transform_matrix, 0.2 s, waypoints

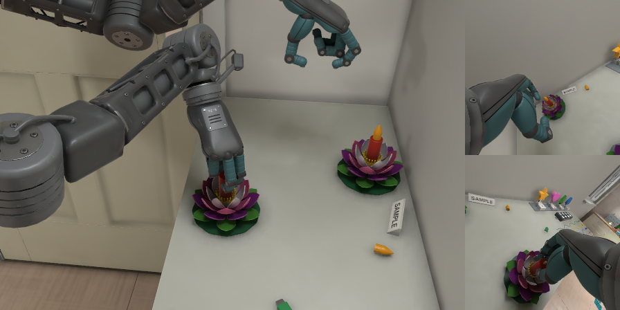R 559 38 85, 0 0 -100, 49 -87 0, 16, tips 13 32 123, 24 63 124, 6 64 125, -10 43 56. L 704 146 245, 0 -5 -100, -100 -1 0, 25, tips 16 -19 107, 16 -75 107, 6 -43 74, -10 -40 66. Base. Camera 639 -572 647, -9 76 -64, 99 11 0
right matrix: 0.872 0.490 -0.002 0.559 0.490 -0.872 0.002 0.038 0.000 -0.003 -1.000 0.085; gripper: 0.016; thumb: 0.013 0.032 0.123; index: 0.024 0.063 0.124; middle: 0.006 0.064 0.125; ring: -0.010 0.043 0.056
left matrix: 0.007 -1.000 0.000 0.704 -0.998 -0.007 -0.055 0.146 0.055 0.000 -0.998 0.245; gripper: 0.025; thumb: 0.016 -0.019 0.107; index: 0.016 -0.075 0.107; middle: 0.006 -0.043 0.074; ring: -0.010 -0.040 0.066
base: 0.000 0.000 0.000

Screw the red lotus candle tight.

right matrix: 0.927 0.375 -0.002 0.559 0.375 -0.927 -0.003 0.037 -0.003 0.002 -1.000 0.085; thumb: 0.013 0.030 0.123; index: 0.024 0.064 0.124; middle: 0.006 0.065 0.125
left matrix: 0.007 -1.000 0.000 0.703 -0.998 -0.007 -0.056 0.146 0.056 0.000 -0.998 0.245; thumb: 0.016 -0.020 0.107; middle: 0.006 -0.044 0.074; ring: -0.010 -0.040 0.065
